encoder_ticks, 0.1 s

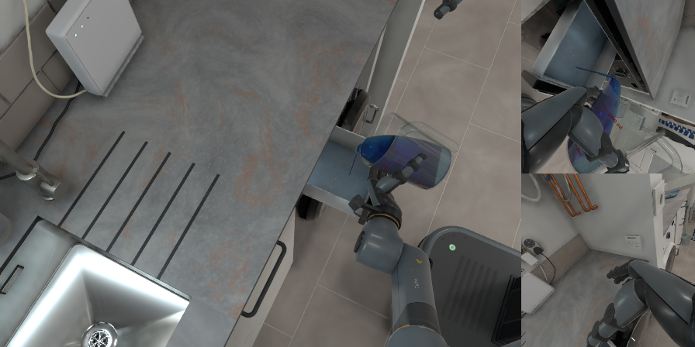R joints -7 128 25 135 -110 54 -14, 502 -193 1163, 68 49 -54, 44 -87 -23, 96, tips 17 -13 122, 29 106 124, 6 107 125, -18 107 121. L joints 68 64 -116 116 49 27 154, 429 -2 917, -23 -95 23, -46 31 83, 96, tips 17 11 122, 30 -117 115, 6 -110 123, -18 -108 120. Torso joints 676. Camera 465 481 1799, 22 -33 -92, -89 -45 -5
1972,3510,2333,3584,796,2665,1884,96,17,-13,122,29,106,124,6,107,125,-18,107,121,2824,2779,725,3370,2604,2357,3795,96,17,11,122,30,-117,115,6,-110,123,-18,-108,120,676

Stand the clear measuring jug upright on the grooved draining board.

1973,3508,2333,3585,795,2665,1884,96,17,-13,122,29,106,124,6,107,125,-18,107,121,2824,2780,726,3372,2605,2356,3795,93,20,-24,124,32,-103,121,5,-92,125,-19,-102,122,676
